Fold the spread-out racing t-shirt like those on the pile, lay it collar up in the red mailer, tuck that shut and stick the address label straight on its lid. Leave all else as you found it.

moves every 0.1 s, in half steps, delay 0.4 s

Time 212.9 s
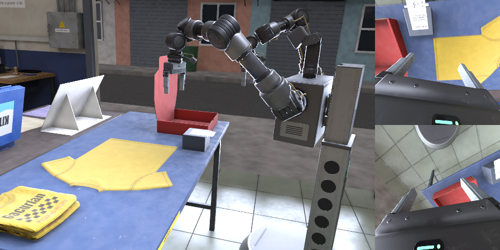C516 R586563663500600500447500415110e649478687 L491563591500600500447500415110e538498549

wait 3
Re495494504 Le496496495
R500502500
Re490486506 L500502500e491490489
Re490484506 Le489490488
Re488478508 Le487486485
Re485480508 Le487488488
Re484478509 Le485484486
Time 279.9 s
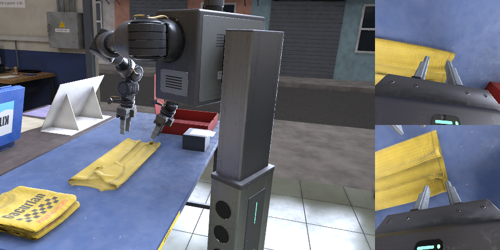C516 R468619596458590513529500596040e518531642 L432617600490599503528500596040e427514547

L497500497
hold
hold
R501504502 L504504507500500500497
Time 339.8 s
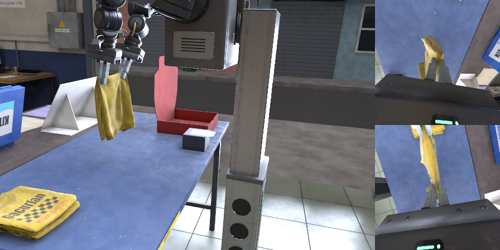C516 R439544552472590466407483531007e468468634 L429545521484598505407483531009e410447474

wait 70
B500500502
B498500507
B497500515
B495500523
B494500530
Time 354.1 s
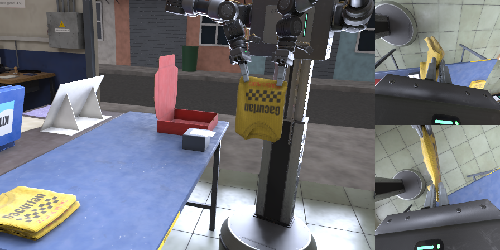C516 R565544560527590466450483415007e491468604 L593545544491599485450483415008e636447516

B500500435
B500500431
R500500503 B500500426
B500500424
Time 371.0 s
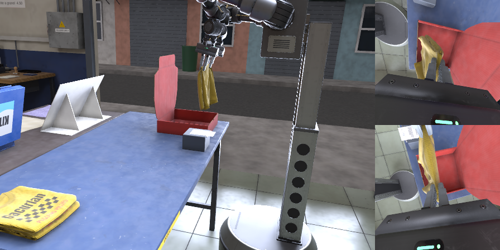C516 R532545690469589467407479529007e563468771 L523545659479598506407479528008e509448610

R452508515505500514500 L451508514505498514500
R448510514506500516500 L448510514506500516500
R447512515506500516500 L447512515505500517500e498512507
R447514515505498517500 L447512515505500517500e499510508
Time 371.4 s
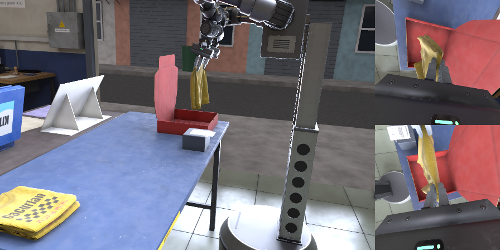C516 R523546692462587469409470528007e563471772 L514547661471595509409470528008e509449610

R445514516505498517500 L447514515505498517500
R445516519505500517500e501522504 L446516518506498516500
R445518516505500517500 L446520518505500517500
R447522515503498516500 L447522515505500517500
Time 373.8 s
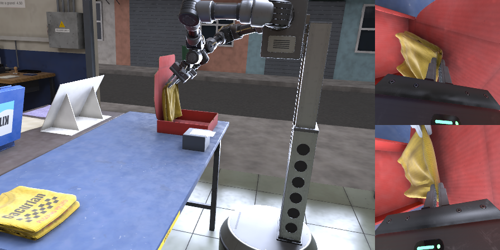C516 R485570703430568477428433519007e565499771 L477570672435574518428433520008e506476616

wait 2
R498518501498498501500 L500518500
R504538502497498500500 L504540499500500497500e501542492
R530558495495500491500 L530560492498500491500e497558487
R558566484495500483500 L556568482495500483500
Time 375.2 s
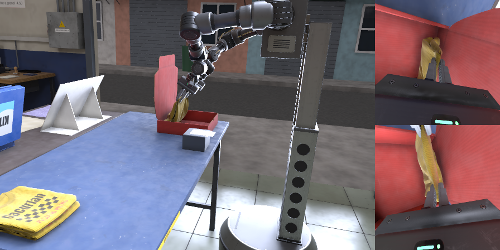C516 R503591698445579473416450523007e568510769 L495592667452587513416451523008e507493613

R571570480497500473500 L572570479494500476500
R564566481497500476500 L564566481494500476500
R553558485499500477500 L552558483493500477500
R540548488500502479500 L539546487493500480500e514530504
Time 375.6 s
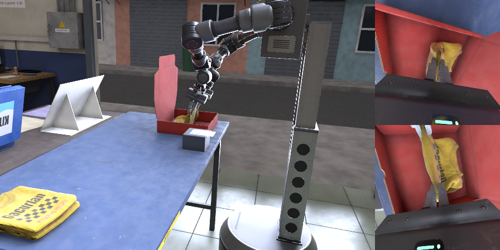C516 R520607693462587470408469525007e570517766 L511608662470595508408469525008e509504613

R527534492498502483500 L527534492495500486500e511520504
R519524494498500489500 L519524494498500489500e508514503
R510512496499498493500 L510514496499500493500
R504506499
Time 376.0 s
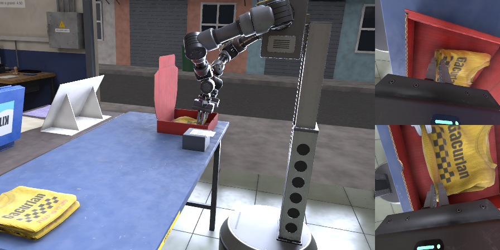C516 R533621690477592468404485526007e571525762 L524622659486599504404486526008e513514612

hold
hold
hold
hold
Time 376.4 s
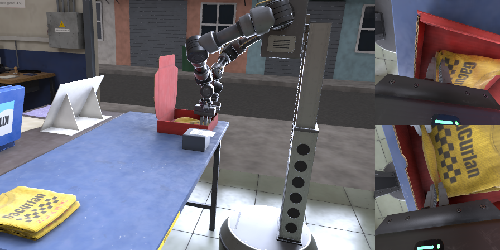C516 R537626689486594468404494526007e570527758 L529627657494600502404494526009e515517613

hold
hold
hold
hold
hold
R500500500
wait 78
R500500500500502500509 L500502500499500498508
R500502500500502497517 L501502502499500498516
L503500500497500497500
R502498499499500496500 L503498500499500496500
R503492500499500496500 L502492499499500496500
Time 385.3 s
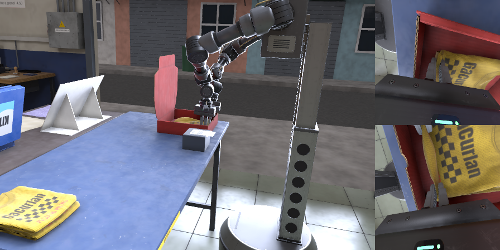C516 R537626689486594468404494526007e570527758 L529627657495600502404494526009e514517613

R503486500499500496500 L503488500499500496500
R504480499499500496500 L504480499499500496500
R504474499499500496500 L504474499499500496500
R503466500499500496500 L502466499499500496500
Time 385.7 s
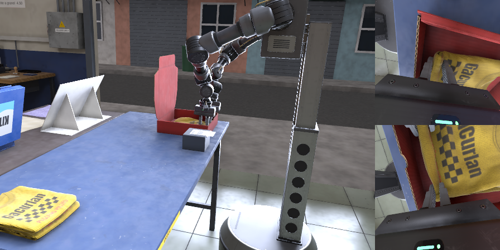C516 R537626689487594468404496527018e570527758 L529627657496600500403496526025e515517613

R499460498 L500460500
R493448501 L493448501
R487438503 L487438503
R477430507501500504500e481448514 L475430508501500504500e479444500
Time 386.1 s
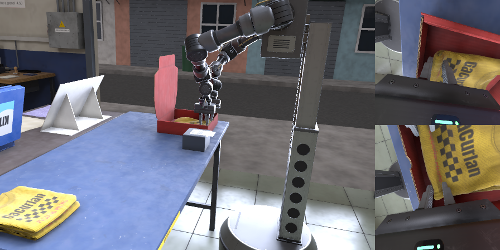C516 R538623689490594467404499527024e569525759 L530623657499600500403499526025e513515613

R471434507502500506500e481450512 L473434508501500507500
R478456506 L480456504
R491482502501500502500
hold
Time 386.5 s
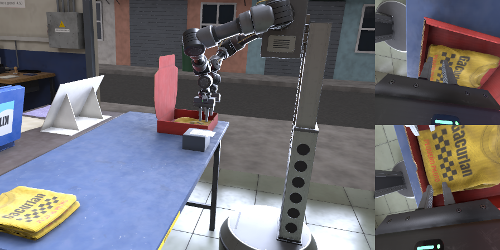C516 R537612689491594467404500527024e567519762 L528613658500600500403501526025e510508611

hold
hold
L501500502
hold
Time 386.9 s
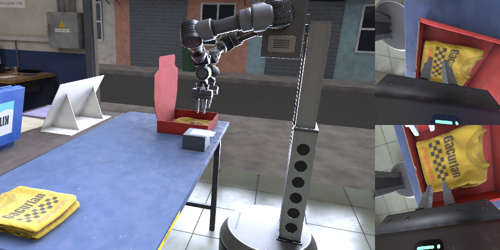C516 R533603690488594468404497527024e564512763 L524604659497600500403497526025e508500611

L501500502
hold
R500500500
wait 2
R500496503498500501512 L499496498500506500512
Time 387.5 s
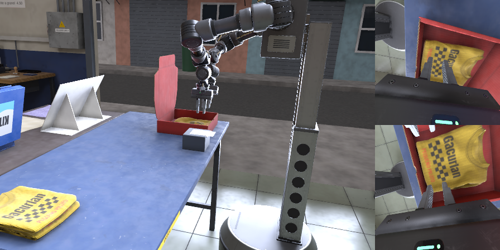C516 R533603690488594468404497527024e564512763 L524604659497600500403497526025e508500612

R498492507 L497494497500510500500
R497488508 L496490495500514500500
R497486508499500498500 L496490493500516500500
R497486508 L495488491500520500500
R497486508497500500500 L495488491500520500500
R498484510 L495488491500522500500
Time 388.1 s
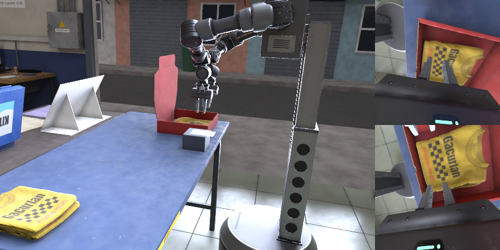C516 R532603691488594467404497527031e565511764 L524604659497600500404497529034e508500611

R498482513 L493486492500522500500
R496482511499500498500 L493484492499524498500
R495482512497500500500 L494484490499526498500
R495480512497500500500 L494484490500526500500
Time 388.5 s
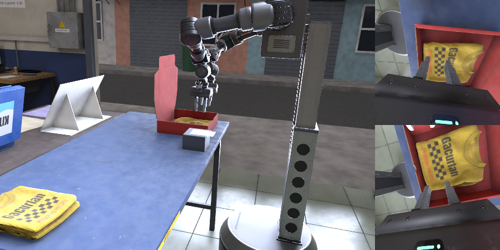C516 R532600692488593466404497527036e565509766 L523601657497600501409497541037e507497610

R495478515497500500500 L491484489500528500500
R496478514 L492482491499528498500
R498478515497500500500 L492482488499530498500
R495478515497500500500 L492480488500530500500e495470494
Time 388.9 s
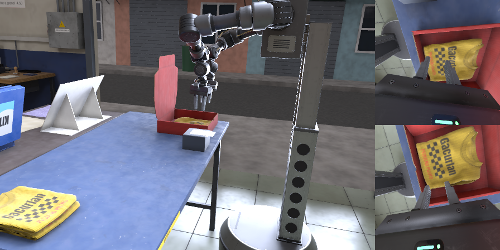C516 R531596695488593465404498527036e566507769 L522598655498600501417498556037e505494608

R495478515497500500500 L491480487500532500500
R496476517497500500500 L491478487499534498500
R495476518497500500500 L489478488499534498500
R495474518496500498500 L489478488500534500500
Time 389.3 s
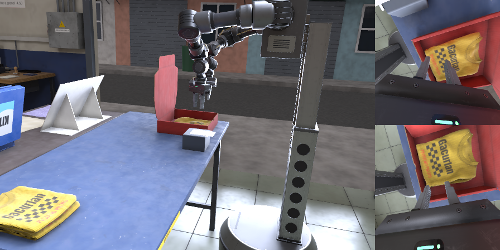C516 R530592698488592463404498527036e568504772 L520595653499600501430499572037e504490606

R495474518 L491478487499534498500
R496474520497500500500 L488478486499536498500
R496474520496500501500 L487476485500536500500
R496472522 L488476486503536500500
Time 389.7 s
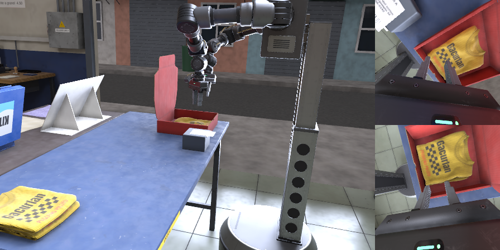C516 R529587701488592461404499527036e570501775 L518591651499600501449499586037e503484604

R496470522497500503500 L488474486506534500500
R497472521 L487474488508534501500
R497472521497500500500 L487474488510536502500
R496470522496500501500 L487474488508536503500e496492453
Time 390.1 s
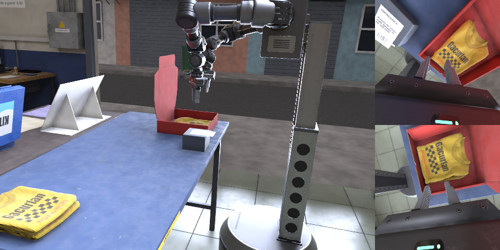C516 R528582705489591459404500527036e572497778 L516586648500600500472500596037e503479602

R497470524496500501500 L487472488508536503500
R497472524 L487472488508536503500
R496470522497500500500 L485470489510538502500
R496472522496500501500 L485472486510538502500
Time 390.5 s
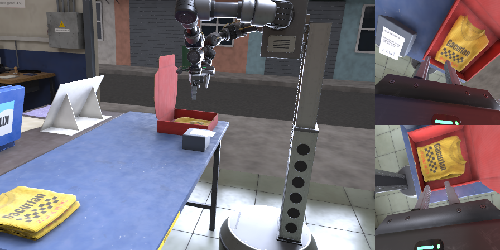C516 R527576709488590458404500527036e575493782 L513581646500600506496494600037e502474595

R493472522496500501500 L484470488510536502500
R492472521496500501500 L484472488508536503500
R490472519 L484472488507538502500
R489474521497500500500 L484472488507538502500
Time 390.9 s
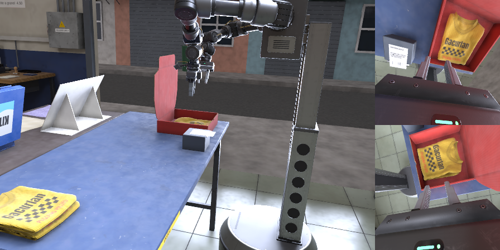C516 R526570714487589455404500527036e578490785 L511575643499599512522489597037e501471585

R487474519496500501500e505478506 L485472489510536502500e506476465
R486474518 L484474488510538502500
R485474516496498501500 L484476488510536502500
R483474517 L482476489508536503500
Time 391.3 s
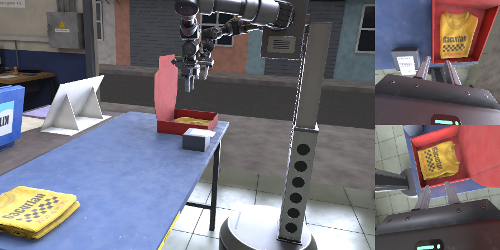C516 R525564719486587453404500527036e581487788 L507569640501598518547484587037e502467577

R480474517497500500500 L484476490510536505500
R479474519498500501500 L482476492512534508500
R479472519497500503500 L481476493514532509500
R479472519496500501500 L481476493515530511500
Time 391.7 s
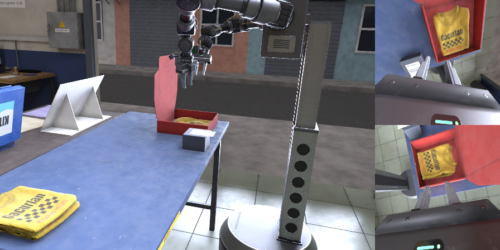C516 R522559722486586450404500527036e582483789 L504564638505597523568480570037e504463570

R479476519 L481476493515530511500
R478478517497500500500 L478476496515530511500
R478480517 L477476499515530511500
R476482518497500503500 L477478499514528509500
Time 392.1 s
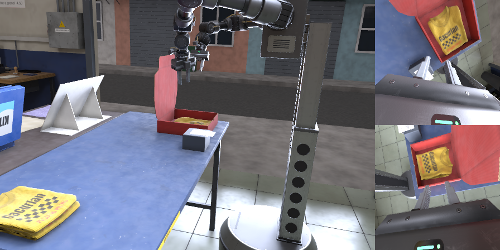C516 R518554726486585449404500526036e582480789 L500559636507595529584479550037e505460563

R475484517 L477478499515528508500
R475488517496498501500 L476480497514528509500e507510475
R476492516 L476482500514526509500e506512479
R478496514 L475484498514526509500
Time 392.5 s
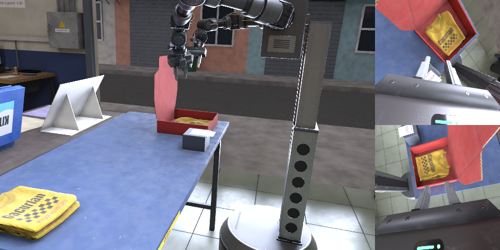C516 R513549730486584447404500526036e581478788 L496554635506592538594482529037e508459557

R475496514498500501500 L474484501514526509500
R475500514 L472486501512526508500
R477500513 L473488503512524508500
R475500511 L473492503512522508500
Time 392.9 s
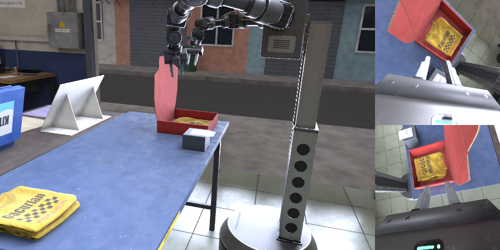C516 R509547733485582445403500526036e579476786 L492550635508589544598486511037e509461552

R473500508 L472494501511522509500
R473500505 L472496501509520508500
R473500505 L470496502508516506500
R474500507 L467498505
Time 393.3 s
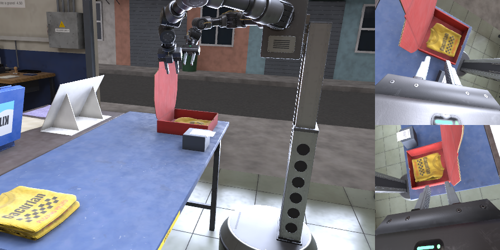C516 R504546735485582444403500525036e575476784 L486547635512586550599492491037e509461551

R474498507 L463500509
R476500506 L458500513500500500500
R477500504 L454500514
R479500503 L454500514
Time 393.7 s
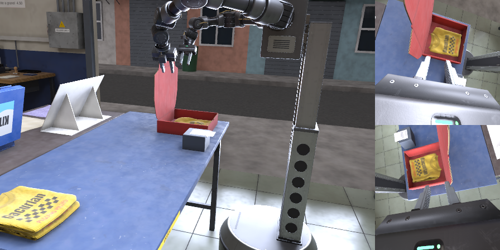C516 R498546737485582444403500525036e571475780 L480546635515582555597499475037e509462553

R480500504 L457500514
R481500503 L461500513
R484500503 L465500512
R491500502 L480500507
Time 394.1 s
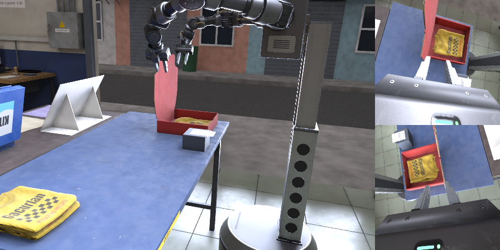C516 R493546738485582444403500525036e566474775 L471546638515582555597499474037e506463559

L491498502
hold
R502498499 L502498499
hold
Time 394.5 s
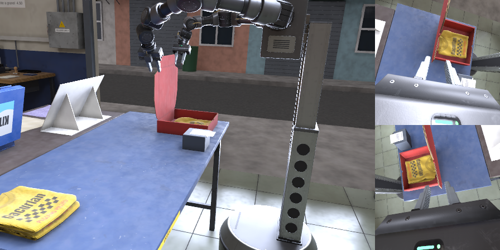C516 R489546739485582444403500525036e562474771 L463546640515582555597499474037e504464567

hold
hold
L499500498
L499500498
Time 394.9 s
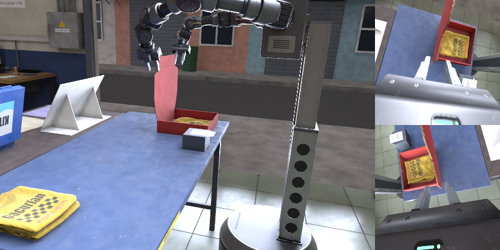C516 R488546739485582444403500525036e562474771 L462546641515582555597500474037e504465568

hold
hold
R499506496 L501506504
R498514491 L502512509
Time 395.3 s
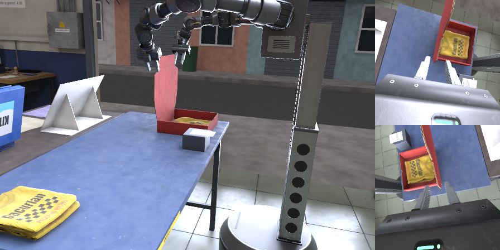C516 R488546739485582444403500526036e562474771 L462546640515582555597500474037e504465568

R497520487 L503518513
R497522484502500499494 L505522514500500500494
R495524483 L506526519
R494528481500502500491 L506526519500500500486
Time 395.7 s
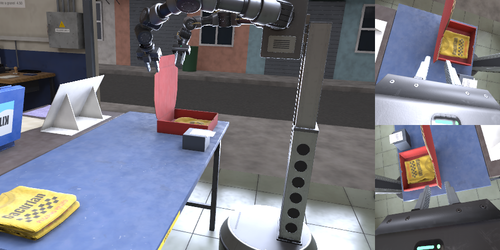C516 R488546739485582444403500526036e562474770 L462547640515582555597500474037e504465568

R496530480 L507528520
R496528480500500500492 L507528520501500502492
R495526483 L506526519
R497524484500500500495 L506526516500502500494
